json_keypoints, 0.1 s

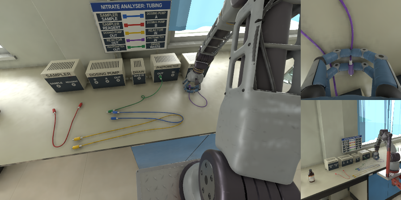R 818 -167 -4, -4 9 -99, 33 94 8, 0, tips 19 -6 130, 18 7 131, -18 11 128, -18 -12 127. Base. Head -9 49. Camera 303 178 538, 65 -10 -75, -15 -99 0
{"arm": {"points": [822.5, -178.2, 115.9, 814.8, -176.5, -4.3, 821.3, -157.7, -2.8], "thumb": [18.8, -6.2, 130.2], "index": [18.4, 6.8, 130.9], "middle": [-18.4, 10.7, 128.1], "ring": [-18.4, -11.8, 127.2]}, "base": [0.0, 0.0, 0.000], "head": [-0.151, 0.850]}

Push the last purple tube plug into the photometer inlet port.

{"arm": {"points": [822.8, -177.7, 117.8, 814.9, -175.5, -2.3, 821.5, -156.7, -0.7], "thumb": [18.6, 17.9, 107.9], "index": [18.4, -28.4, 94.4], "middle": [-18.4, -21.2, 100.2], "ring": [-18.4, 20.5, 100.9]}}
